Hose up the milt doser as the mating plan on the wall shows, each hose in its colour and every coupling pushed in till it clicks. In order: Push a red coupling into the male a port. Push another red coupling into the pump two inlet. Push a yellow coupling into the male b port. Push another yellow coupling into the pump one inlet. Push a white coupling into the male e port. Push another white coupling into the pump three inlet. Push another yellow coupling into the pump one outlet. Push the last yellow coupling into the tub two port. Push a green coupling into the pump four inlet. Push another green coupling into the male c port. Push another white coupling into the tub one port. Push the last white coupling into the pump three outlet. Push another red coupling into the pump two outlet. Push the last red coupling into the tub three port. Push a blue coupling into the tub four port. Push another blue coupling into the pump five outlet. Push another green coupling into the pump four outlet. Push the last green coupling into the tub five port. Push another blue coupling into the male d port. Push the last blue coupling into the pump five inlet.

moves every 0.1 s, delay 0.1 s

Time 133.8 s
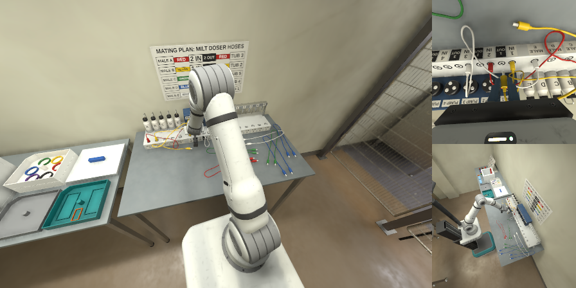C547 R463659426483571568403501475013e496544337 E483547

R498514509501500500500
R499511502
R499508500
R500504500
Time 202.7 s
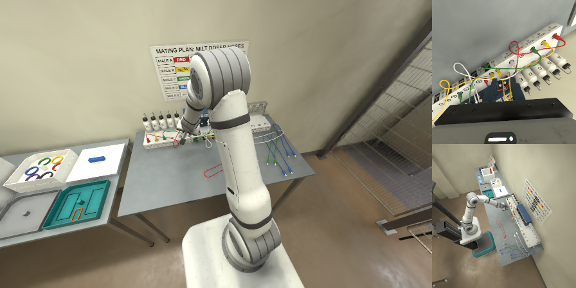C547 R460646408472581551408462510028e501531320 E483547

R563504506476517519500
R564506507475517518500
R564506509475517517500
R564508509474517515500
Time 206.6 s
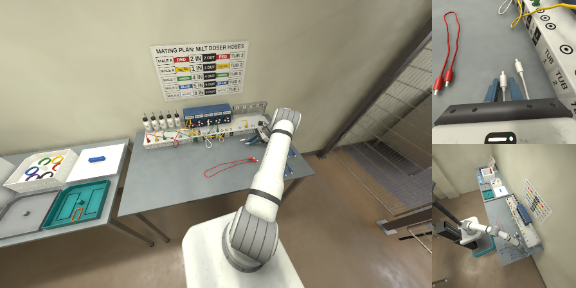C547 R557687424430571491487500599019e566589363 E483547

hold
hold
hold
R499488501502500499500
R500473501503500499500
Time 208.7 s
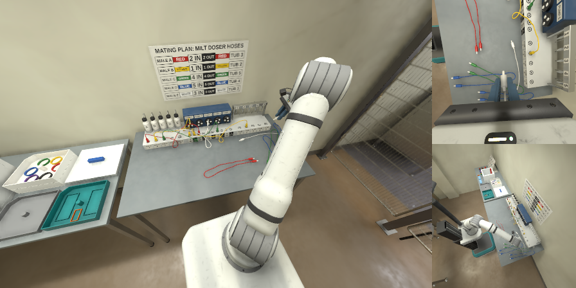C547 R586618414476596516476479595014e555536326 E483547

R511488502501496488500
R508420503513496481500
R501400493516496480500
R499465491505495486500
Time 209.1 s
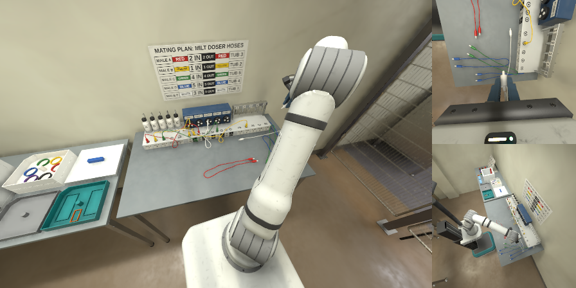C547 R589598413496597525466475591014e547528314 E483547

R505484505502496487500
R504422509514496482500
R497401495517496481500
R497464491505496487500
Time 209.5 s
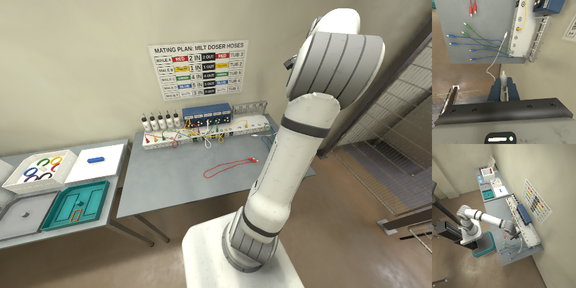C547 R590581412513593534456474586014e540522303 E483547

R504481505503497488500
R504419510515498484500
R497374496523499483500
R498396491520499486500
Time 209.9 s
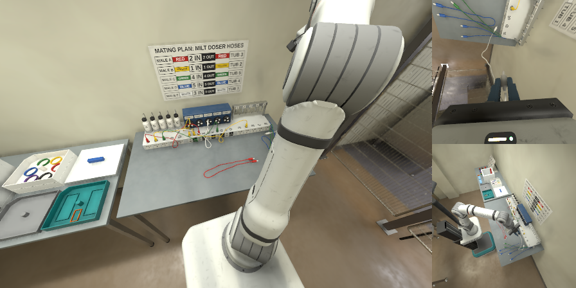C547 R591549413532579553444471578014e536519296 E483547

R503440503513499491500
R502461507509500495500
R499471500506500497500
R499486497
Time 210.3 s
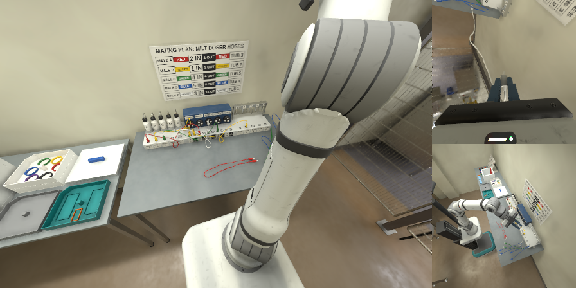C547 R591516413541560568439463570014e534518293 E483547

hold
hold
hold
R500499499
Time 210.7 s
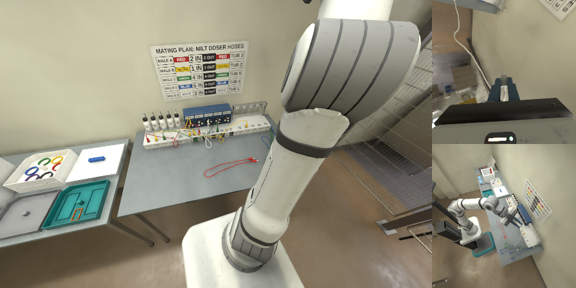C547 R591513413542558570438462569014e534518294 E483547

hold
hold
hold
R492500497500499499500
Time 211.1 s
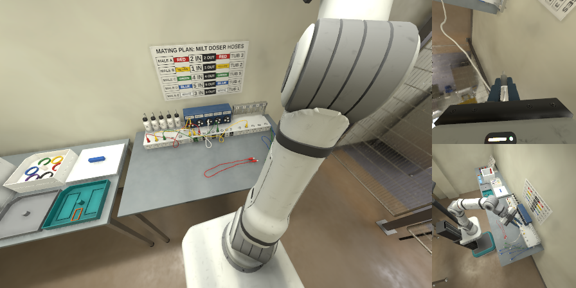C547 R591512413542558570438462569014e534518294 E483547

R480500494499497498500
R460500489499494497500
R443499484499490498500
R431500481499487498500
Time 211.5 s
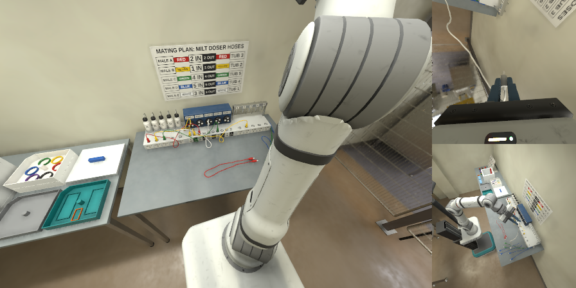C547 R582513411541558571434464566014e531517289 E483547

R426500479499485498500
R424500479499484498500
R423500479499483498500
R423500479500482498500
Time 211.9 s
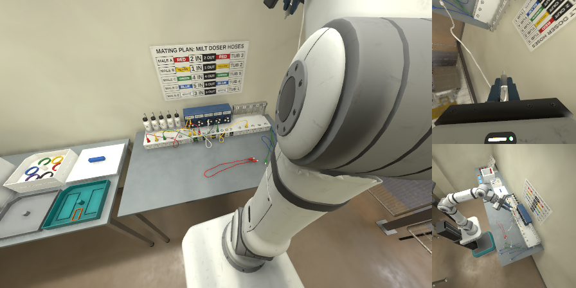C547 R553513403528557577421467552014e526516272 E483547

R423501479501481498500
R423500479501480498500
R422501480500479498500
R422508480499479498500
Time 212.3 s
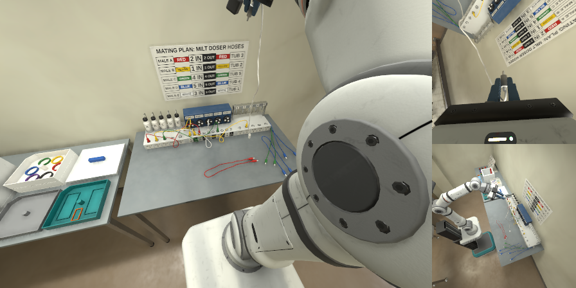C547 R521513394510555583409471530014e529517260 E483547

R422517480498479497500
R422532479495479496500
R422546480492479494500
R424560481490480492500
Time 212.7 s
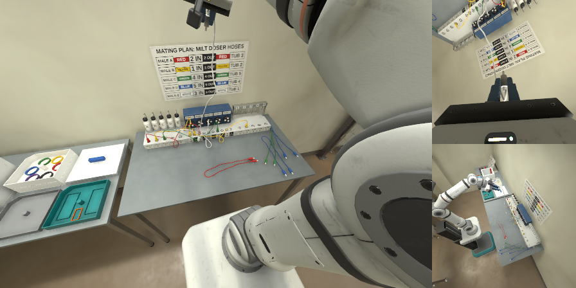C547 R489519385489558581403476504014e534517259 E483547

R429568482488482490500
R444571485488485489500
R460571490488489488500
R479571495489493488500
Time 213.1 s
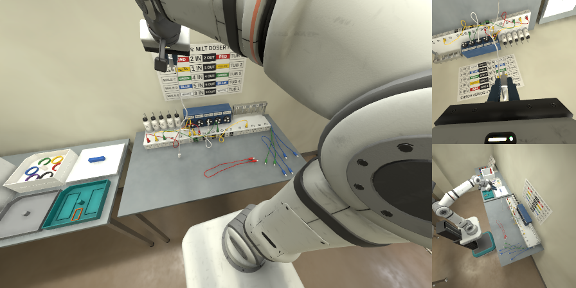C547 R462546377479571567402488482014e533516266 E483547

R493571499490497488500
R509570506492500489500
R523567513494503489500
R538559522500504490500
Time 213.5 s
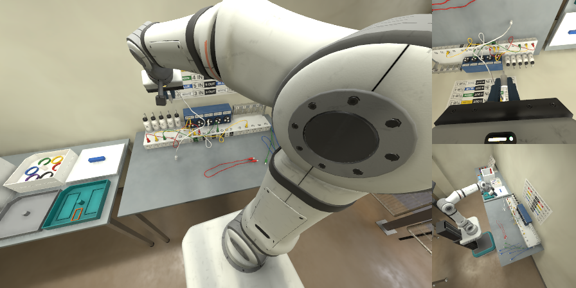C547 R458575376489582556403502478014e526516275 E483547

R549550528506504492500
R555542531510503494500
R558538533511502496500
R558537534509501498500
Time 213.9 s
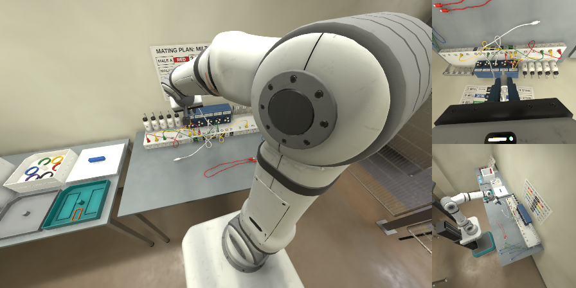C547 R476597387501580560403514483014e523516279 E483547

R558537534506501499500
R558537533504500501500
R557537533502499503500
R557537533501499504500
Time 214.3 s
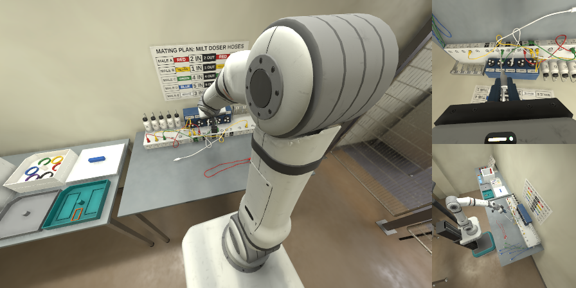C547 R496611399502575567403517485014e522517288 E483547

R557536533500499505500
R556534532501498506500
R554532532503498507500
R553532535504499506500
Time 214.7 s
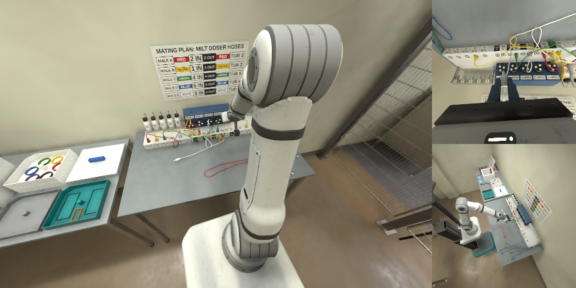C547 R522629413494574567402509482014e526521306 E483547

R552535539504499506500
R543537547503499505500
R531538554
R512536559503499500500
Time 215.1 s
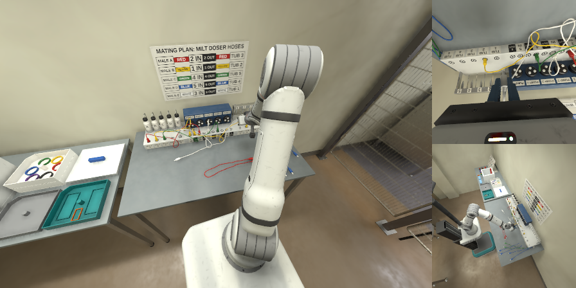C547 R541644429486571569402500480014e537532328 E483547

R498533558504497499500
R493529544
R495527526500499500500
R497520511
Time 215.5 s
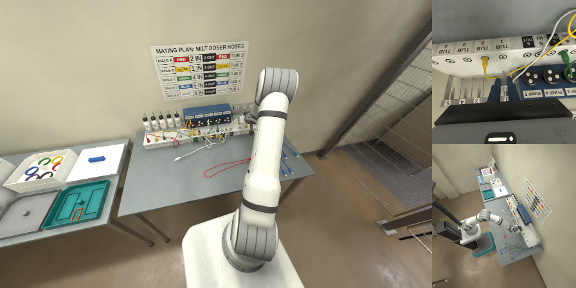C547 R543659450484569571403501477014e540549347 E483547

R499515504
R500509502
R500505501
R500502500
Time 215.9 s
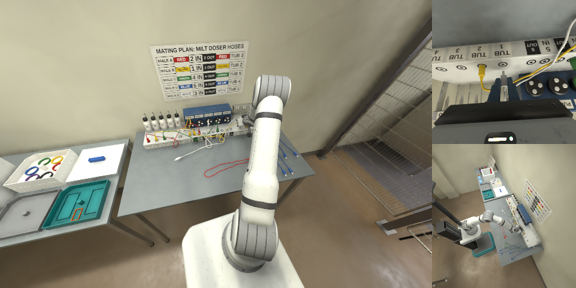C547 R542666453484569570403500477014e540555352 E483547

hold
hold
hold
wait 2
R500502499
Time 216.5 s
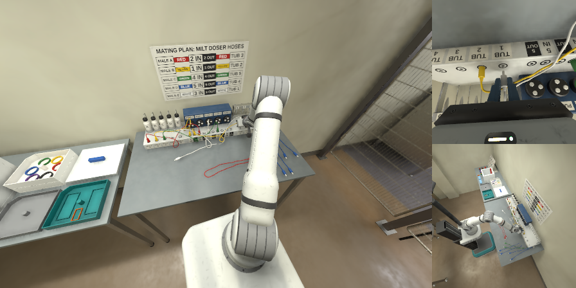C547 R542667453484569571403500477014e540555353 E483547

R501504498
R501504498
R500502499
hold
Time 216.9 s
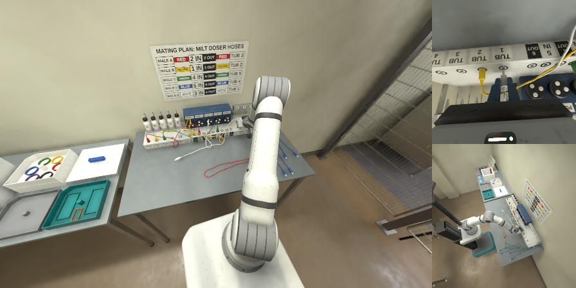C547 R543668453484569571403500477014e541556353 E483547

hold
R500500500
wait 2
R500501500
hold
R500503500
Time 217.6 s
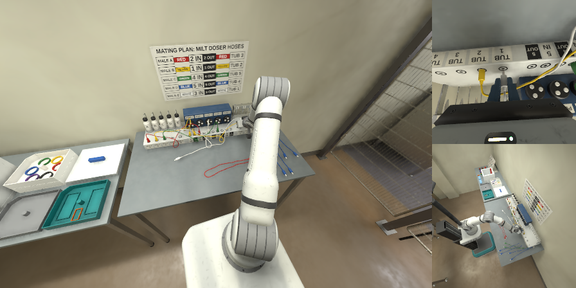C547 R542668453484569571403500477014e541556353 E483547

R500505499
R500506499
R501506500
R501506500
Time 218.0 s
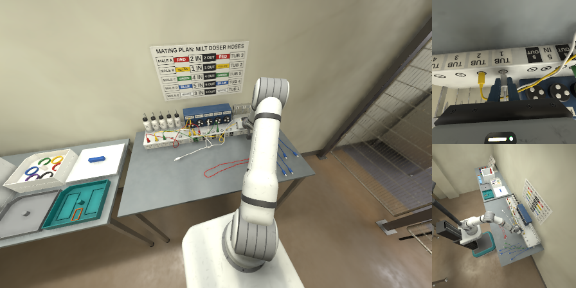C547 R543670453484569571403501477014e541557354 E483547

R500507499499499500500
hold
R500506499498500500500
hold
